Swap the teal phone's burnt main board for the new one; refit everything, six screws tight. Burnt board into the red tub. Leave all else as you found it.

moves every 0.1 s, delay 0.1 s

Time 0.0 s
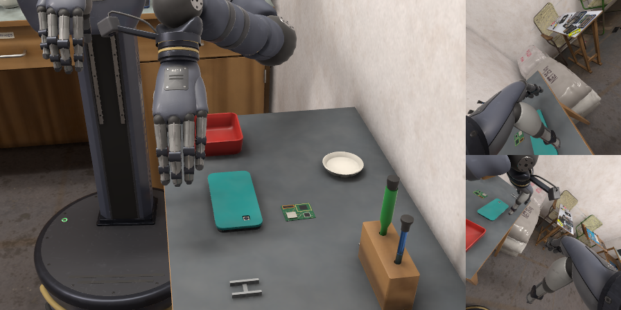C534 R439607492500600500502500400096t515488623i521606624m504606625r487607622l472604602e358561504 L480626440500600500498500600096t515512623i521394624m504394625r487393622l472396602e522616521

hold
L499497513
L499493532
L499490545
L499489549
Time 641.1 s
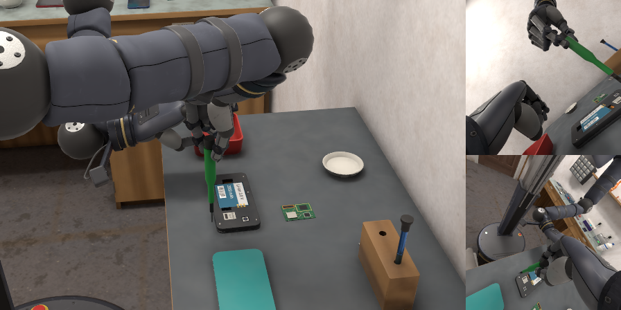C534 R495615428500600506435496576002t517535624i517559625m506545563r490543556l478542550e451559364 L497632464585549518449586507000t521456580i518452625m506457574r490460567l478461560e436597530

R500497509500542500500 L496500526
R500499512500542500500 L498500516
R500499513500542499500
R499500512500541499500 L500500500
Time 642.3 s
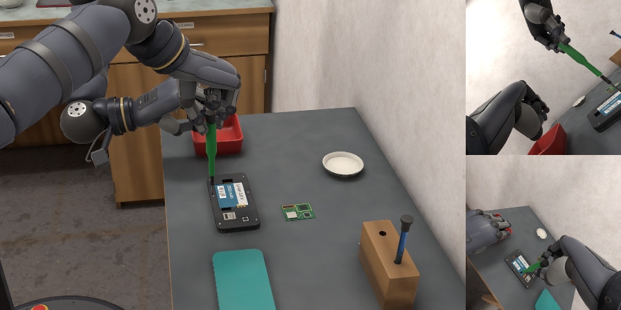C534 R495614441505600498591496541002t517535624i517559625m506545563r490543556l478542550e425577366 L496632474585549518449586507000t521456580i518452625m506457574r490460567l478461560e435597540

R499504508499543500500
R499505505499543501500
R499505502499541501500e504520552
R499503501499527501500e505510533
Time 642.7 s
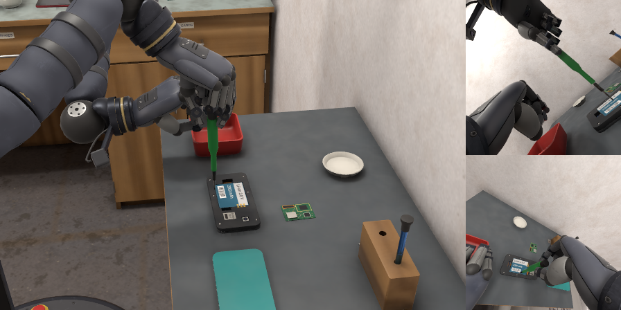C534 R495615445504600496598496479002t517535624i517559625m506545563r490543556l478542550e424592389 L496632474585549518449586507000t521456580i518452625m506457574r490460567l478461560e435597540

R499502501499511501500
R499501500
hold
hold
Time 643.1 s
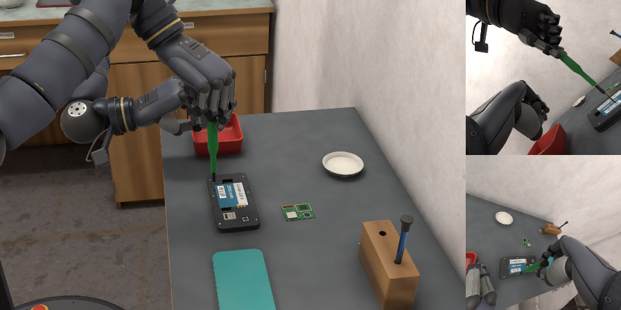C534 R495615445502600495590496456002t517535624i517559625m506545563r490543556l478542550e425595397 L496632474585549518449586507000t521456580i518452625m506457574r490460567l478461560e435597540

hold
R499502500
R499503499
R499503498
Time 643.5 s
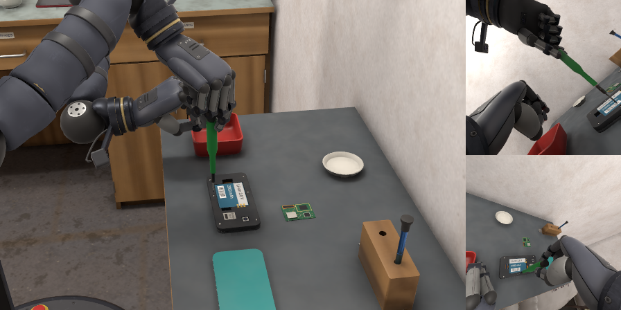C534 R495616445502600495590496456002t517535624i517559625m506545563r490543556l478542550e425595397 L496632474585549518449586507000t521456580i518452625m506457574r490460567l478461560e435597540

R499503499
hold
R500502501
R500502501
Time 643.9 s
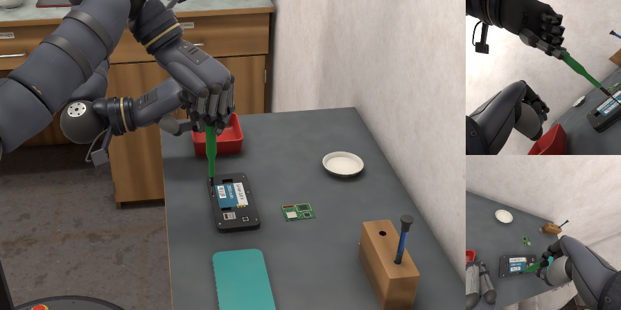C534 R494617444502600495590496456002t517535624i517559625m506545563r490543556l478542550e424595397 L496632474585549518449586507000t521456580i518452625m506457574r490460567l478461560e435597540

R500502500
hold
hold
R500499500
R500497500
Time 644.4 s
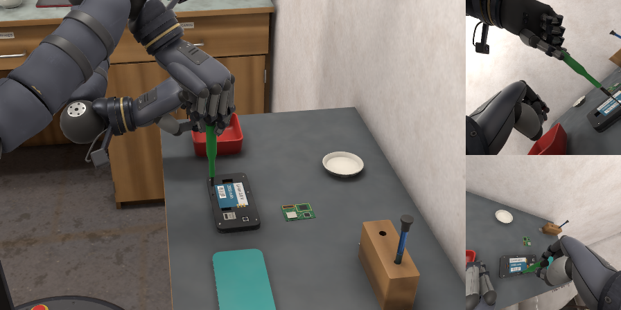C534 R494617444502600495590496456002t517535624i517559625m506545563r490543556l478542550e424595397 L495632474585549518449586507000t521456580i518452625m506457574r490460567l478461560e435597540

R500497501
R500499501
R500500501
R500501501
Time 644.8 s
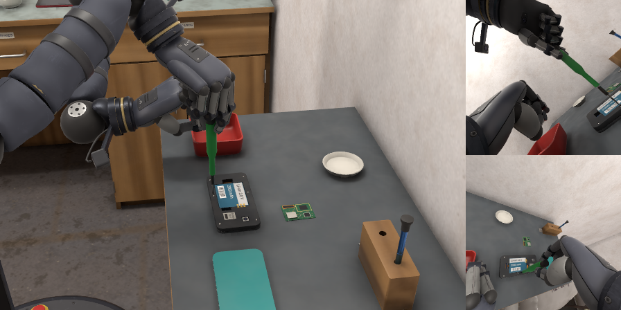C534 R495616445502600495590496456002t517535624i517559625m506545563r490543556l478542550e424595397 L496632474585549518449586507000t521456580i518452625m506457574r490460567l478461560e435597540

hold
hold
R500500500
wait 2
R500500499
hold
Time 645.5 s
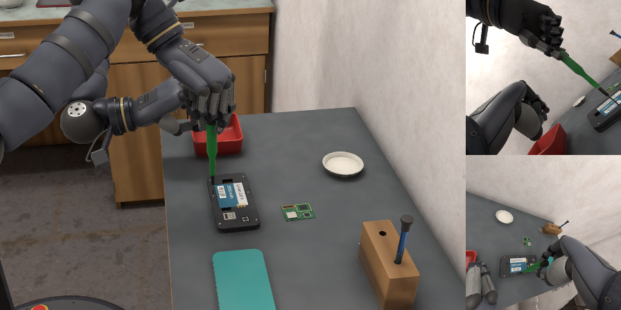C534 R495617445502600495590496456002t517535624i517559625m506545563r490543556l478542550e424595397 L496632474585549518449586507000t521456580i518452625m506457574r490460567l478461560e435597540

R500501499
R500502500
R500502500
hold
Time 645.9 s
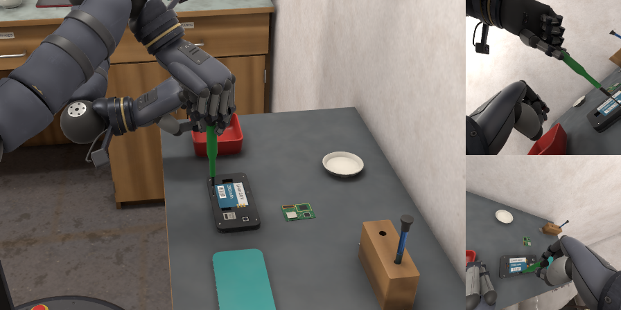C534 R495617444502600495590496456002t517535624i517559625m506545563r490543556l478542550e424595397 L496632474585549518449586507000t521456580i518452625m506457574r490460567l478461560e435597540

hold
R500499500
R500497500
R500498500
R500500500
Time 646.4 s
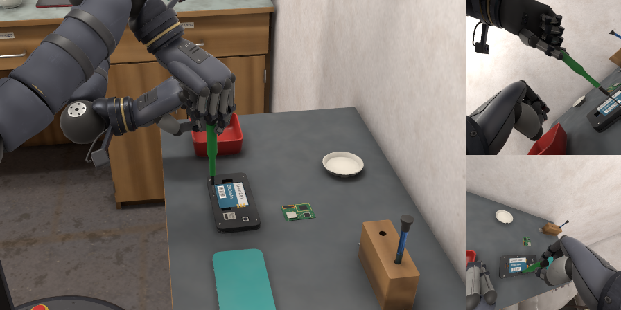C534 R495616445502600495590496456002t517535624i517559625m506545563r490543556l478542550e424595397 L496632474585549518449586507000t521456580i518452625m506457574r490460567l478461560e435597540

R500502500
R500502500
R500502500
hold
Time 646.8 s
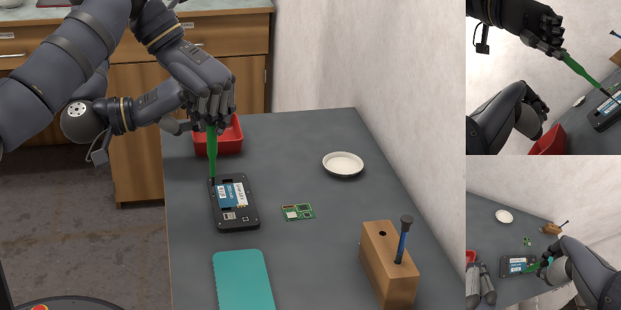C534 R495617445502600495590496456002t517535624i517559625m506545563r490543556l478542550e424595397 L496632474585549518449586507000t521456580i518452625m506457574r490460567l478461560e435597540

hold
R499503500
R498504500
R498505500
R498506500500499500500
R499506499499494501500
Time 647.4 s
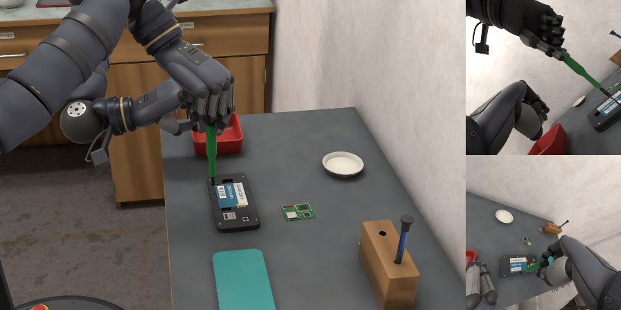C534 R494617445502600495590496456002t517535624i517559625m506545563r490543556l478542550e423595397 L495632474585549518449586507000t521456580i518452625m506457574r490460567l478461560e435597540

R499506499499489501500
R500506499500486501500
R499506499500487501500
R499505499500491501500
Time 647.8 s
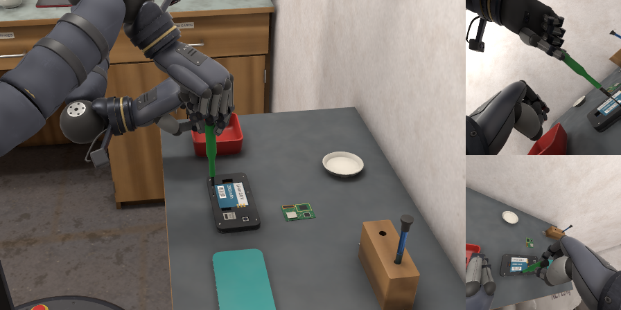C534 R494617445503600495595495468002t518535624i517559625m506545563r490543556l478542550e423594392 L495632474585549518449586507000t521456580i518452625m506457574r490460567l478461560e435597540

hold
hold
R500506499500494501500t500521492i503477490
R500506498500489501500e501492483
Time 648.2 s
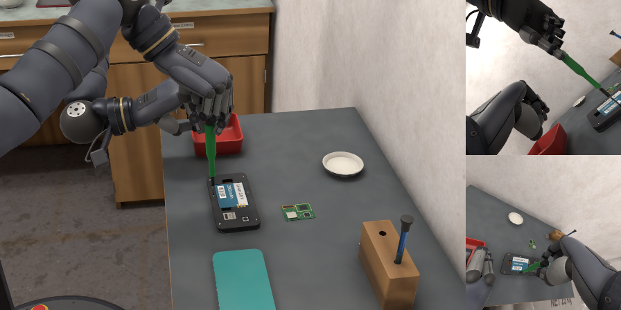C534 R494617445503600495597496476002t518535624i517559625m506545563r490543556l478542550e423593390 L495632474585549518449586507000t521456580i518452625m506457574r490460567l478461560e435597540

R500505498500486501500
R500505498500486501500
R500505499500491501500
hold
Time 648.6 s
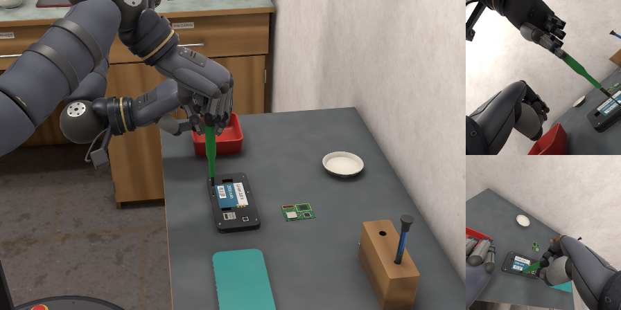C534 R494617444504600496600496493002t518535624i516559625m506545563r490543556l478542550e423589383 L495632474585549518449586507000t521456580i518452625m506457574r490460567l478461560e435597540

Rt498521492
hold
R500506499499499500500
R500506499499494500500
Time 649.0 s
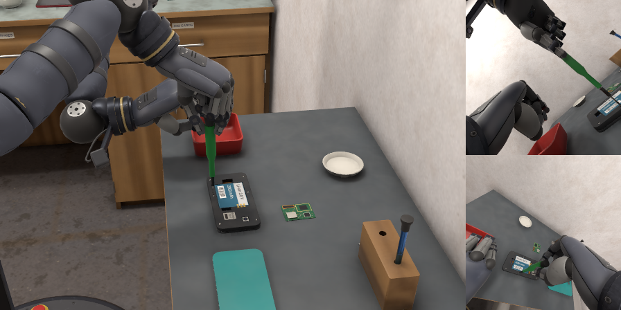C534 R494617444504600496600496496002t518535624i516559625m506545563r490543556l478542550e423589382 L495632474585549518449586507000t521456580i518452625m506457574r490460567l478461560e435597540

R500505498500489501500
R500505498500486501500
R501505499500487501500
R500505499500491501500
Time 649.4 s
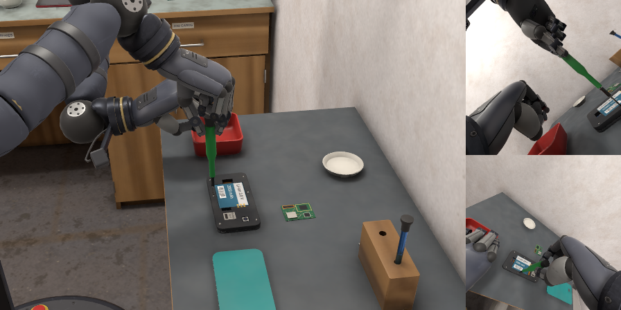C534 R494617444505600496599495509002t518535624i516559625m506545563r490543556l478542550e423586377 L495632474585549518449586507000t521456580i518452625m506457574r490460567l478461560e435597540

hold
hold
hold
R500505499500494500500t498520492
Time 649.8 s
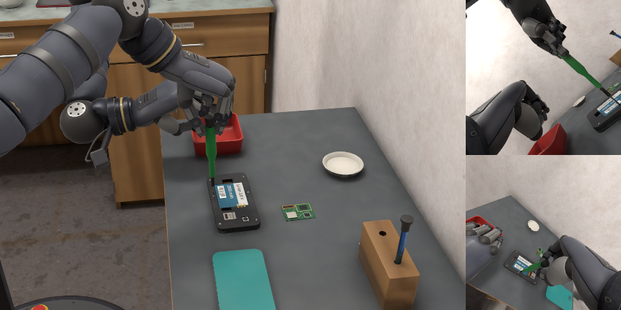C534 R495617444505600497598496517002t518535624i516559625m506545563r490543556l478542550e424585375 L495632474585549518449586507000t521456580i518452625m506457574r490460567l478461560e435597540

R501505499499489500500
R501505499499486501500
R501505499500486501500
R500505499
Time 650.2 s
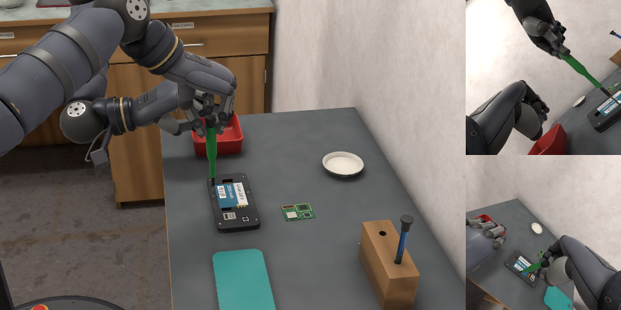C534 R495617444506600497595496530002t517534624i516559625m506545563r490543556l478542550e424582371 L495632474585549518449586507000t521456580i518452625m506457574r490460567l478461560e435597540

R499505499500497501500
hold
hold
R500505500500493500500
